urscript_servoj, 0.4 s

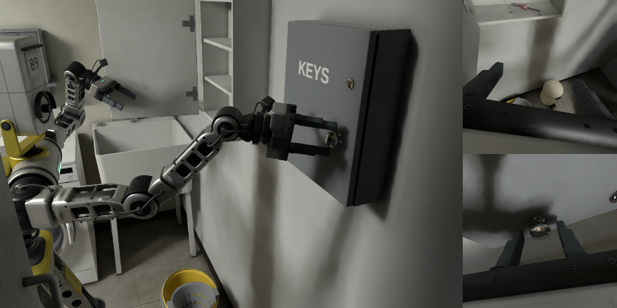R joints 93 23 9 46 -10 -54 97, 680 -549 1394, 87 -48 -11, 0 -23 97, 52. L joints 86 73 -21 129 -80 89 29, 351 235 1309, 77 -40 -50, -50 -87 -7, 110. Torso joints 430. Camera 244 -1148 1667, 32 86 -39, 94 -35 0
servoj([1.6292, 0.3944, 0.1549, 0.7946, -0.1660, -0.9485, 1.7017]) # right
rq_move(134) # right
servoj([1.5072, 1.2662, -0.3669, 2.2588, -1.3951, 1.5565, 0.5096]) # left
rq_move(0) # left
set_torso([0.430])

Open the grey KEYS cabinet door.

servoj([1.6466, 0.3940, 0.1485, 0.7476, -0.1834, -0.9175, 1.7173]) # right
rq_move(135) # right
